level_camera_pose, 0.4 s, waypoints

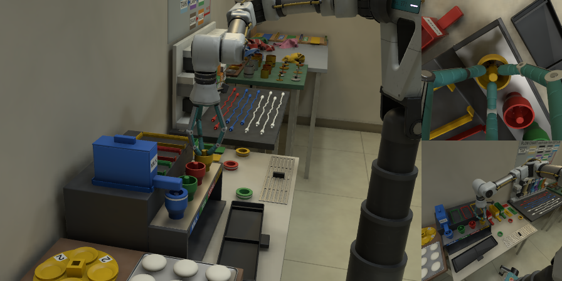R -3 543 1267, 0 100 0, 29 0 -96, 20, tips 0 -16 199, 14 8 199, -14 8 199. Base. Camera 742, 1 37 93, 100 -3 0
R499636567500600500529500404020t500500500i500500500m500500500 B500500500

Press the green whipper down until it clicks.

R499633567500600500529500404021m501500500
